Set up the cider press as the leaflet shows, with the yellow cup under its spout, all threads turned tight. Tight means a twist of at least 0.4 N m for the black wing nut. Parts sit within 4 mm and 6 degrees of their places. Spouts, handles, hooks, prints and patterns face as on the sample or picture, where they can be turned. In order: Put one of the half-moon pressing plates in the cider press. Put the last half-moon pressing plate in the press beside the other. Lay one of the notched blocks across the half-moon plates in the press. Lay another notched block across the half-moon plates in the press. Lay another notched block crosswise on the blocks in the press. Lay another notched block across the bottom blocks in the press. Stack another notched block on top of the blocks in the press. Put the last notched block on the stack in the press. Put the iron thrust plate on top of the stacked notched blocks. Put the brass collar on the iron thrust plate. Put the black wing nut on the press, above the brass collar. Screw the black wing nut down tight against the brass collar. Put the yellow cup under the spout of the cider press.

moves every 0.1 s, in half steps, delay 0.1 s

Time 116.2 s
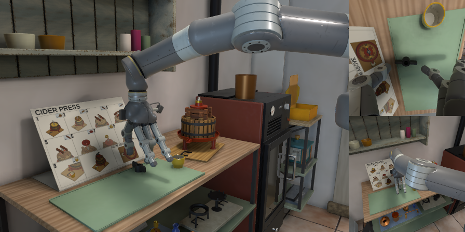C512 R471578474500600500565500424079t500447676i530621660m500549678r470622660e544483412

R500526503i500505496
R500538503t500505500m500495500r500503497
R501540502i500503497
R500530500t500505500m500495500
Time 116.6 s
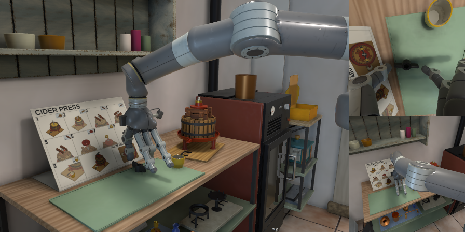C512 R471584475500600500566500424076t500449676i530624658m500548678r470621660e543486413

Rt500505500m500495500
R500502500t500505500m500495500
Rt500501500m500499500
Rt500507499i500498502m500489499r500502498
Rt500514497i500493506m500478495r500499501
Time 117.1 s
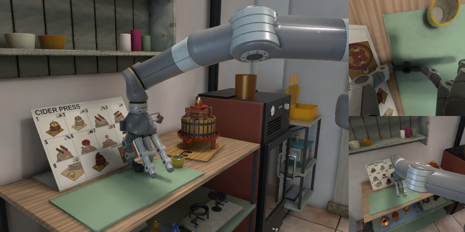C512 R471587475500600500566500424068t500453676i530624657m500544678r470621661e543488414

Rt500521496i500493506m500469492r500495504
Ri500492506r500493505
R500494500t500521496i500492506m500469492r500492506
R500486500i500492506r500492505
